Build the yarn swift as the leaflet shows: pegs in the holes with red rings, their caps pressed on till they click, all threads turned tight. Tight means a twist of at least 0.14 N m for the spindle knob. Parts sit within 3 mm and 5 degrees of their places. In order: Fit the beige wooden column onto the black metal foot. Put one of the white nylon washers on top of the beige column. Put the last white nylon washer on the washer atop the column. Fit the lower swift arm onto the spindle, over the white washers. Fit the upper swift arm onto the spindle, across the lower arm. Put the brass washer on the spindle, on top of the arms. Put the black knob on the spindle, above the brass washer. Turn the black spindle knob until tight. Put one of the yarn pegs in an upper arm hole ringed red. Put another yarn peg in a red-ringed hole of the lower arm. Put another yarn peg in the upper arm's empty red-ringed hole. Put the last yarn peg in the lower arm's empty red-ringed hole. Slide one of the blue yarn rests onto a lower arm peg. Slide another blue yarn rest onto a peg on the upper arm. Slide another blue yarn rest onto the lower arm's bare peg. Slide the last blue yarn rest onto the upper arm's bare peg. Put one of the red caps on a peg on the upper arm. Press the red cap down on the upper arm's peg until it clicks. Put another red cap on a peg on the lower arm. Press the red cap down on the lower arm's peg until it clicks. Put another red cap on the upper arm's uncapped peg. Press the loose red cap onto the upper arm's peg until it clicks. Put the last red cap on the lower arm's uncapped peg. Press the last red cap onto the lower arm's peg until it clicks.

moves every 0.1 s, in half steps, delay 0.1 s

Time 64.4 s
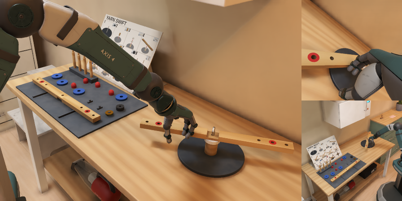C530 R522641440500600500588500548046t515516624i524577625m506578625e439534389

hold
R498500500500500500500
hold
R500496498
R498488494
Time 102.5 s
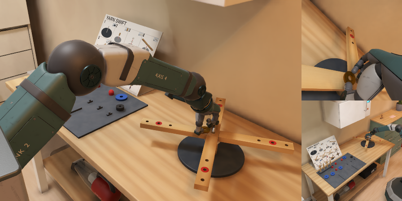C530 R546642449500600500574500567015t517525607i517566607m506544572e467554372

R500460500m500500497
R500450500t500503499i500497499m500500497
R506448496i500497500m500500497
R512450493500502500500t500504501i500497501m500500506
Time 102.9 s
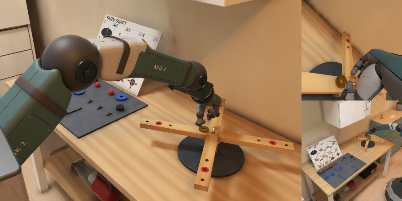C530 R546635449500600500574500567010t517528605i518561606m506544568e466552371

R515468489500504502500t500504501i500497501
Ri500496501
R504500498t501504500i501496500
Rt501504500i501495500
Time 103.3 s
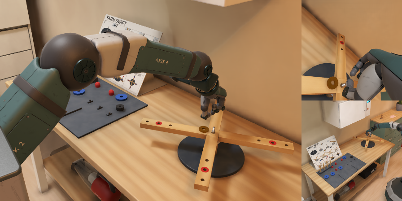C530 R548628448500600500575500566003t517533606i518557608m506543574e466551369

R500500500i501495500
Rt500503500i500496500
Rt500501500i499500500
Rt499488500i498514500
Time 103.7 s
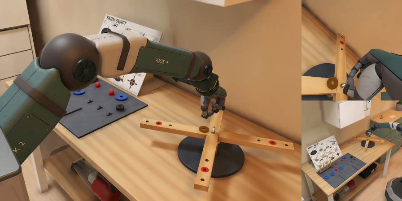C530 R548628448500600500575500566000t518536606i519552608m506544574e466551369

Rt498483501i497520500
Rt499485501i498516500
Rt499491501i498512500
Rt500496499
